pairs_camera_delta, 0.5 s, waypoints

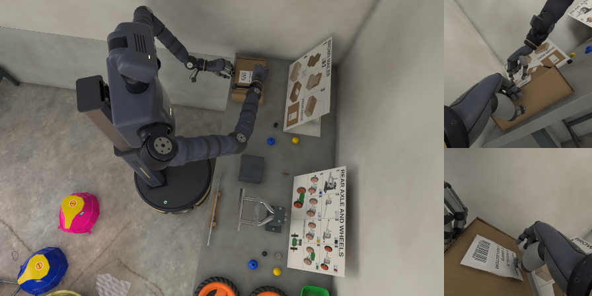R 188 -399 1518, 16 -24 96, 21 -94 -28, 16, tips 3 25 123, 15 69 125, 6 44 75, -10 41 66, -22 40 59. L 44 -392 1564, 72 33 61, -68 17 71, 16, tips 15 -31 124, 21 -62 126, 4 -62 125, -13 -62 122, -27 -65 109. Base. Camera 1386, 0 -35 -94

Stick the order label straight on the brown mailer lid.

R: position x=-72 y=-4 z=+9 rotation rx=-0.1 ry=-0.1 rz=+0.0 grip=+17 thumb thumb_x=+10 thumb_y=-17 thumb_z=+2 index index_x=+0 index_y=-1 index_z=+0 middle middle_x=+0 middle_y=-1 middle_z=+0 ring ring_x=+0 ring_y=+0 ring_z=+0 little little_x=+0 little_y=+0 little_z=-1 | L: position x=+0 y=+0 z=+1 rotation rx=+0.1 ry=-0.2 rz=+0.1 grip=+1 thumb thumb_x=+0 thumb_y=+1 thumb_z=+0 index index_x=+0 index_y=+0 index_z=+0 middle middle_x=+1 middle_y=-1 middle_z=+1 ring ring_x=+0 ring_y=+0 ring_z=+0 little little_x=+0 little_y=+0 little_z=+0 | base forward=+0 left=+0 turn_left=+0.0
